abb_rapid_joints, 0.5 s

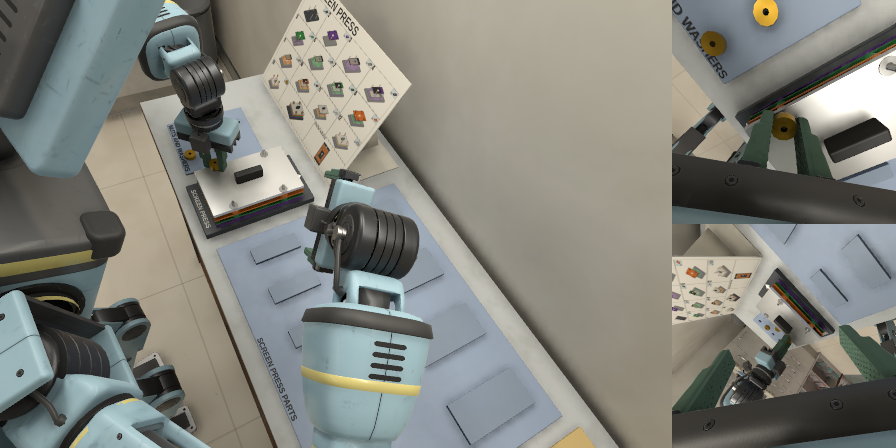R joints 132 71 -80 116 -57 69 90, 459 -225 1101, 20 66 -73, -60 -50 -62, 110. L joints 131 31 -101 118 97 -81 125, 419 96 923, 1 0 -100, 63 -77 1, 23. Torso joints 383. Base. Camera 219 -501 1631, 39 39 -83, 81 -58 10
T_ROB_R: MoveAbsJ [131.8,70.7,-79.8,115.9,-57.4,68.8,89.6], vmax, fine, tool0;
T_ROB_R: g_MoveTo 109.6;
T_ROB_L: MoveAbsJ [131.3,30.8,-100.8,117.8,97.2,-81.0,124.7], vmax, fine, tool0;
T_ROB_L: g_MoveTo 23.3;
Set_torso [382.7];
Set_base [0.0,0.0,0.0];

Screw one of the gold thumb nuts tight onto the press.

T_ROB_R: MoveAbsJ [131.6,70.8,-79.9,115.9,-57.4,68.6,89.5], vmax, fine, tool0;
T_ROB_L: MoveAbsJ [128.5,31.2,-98.0,117.6,96.1,-83.2,66.3], vmax, fine, tool0;
T_ROB_L: g_MoveTo 17.7;
Set_torso [383.8];
Set_base [-0.2,0.0,0.0];
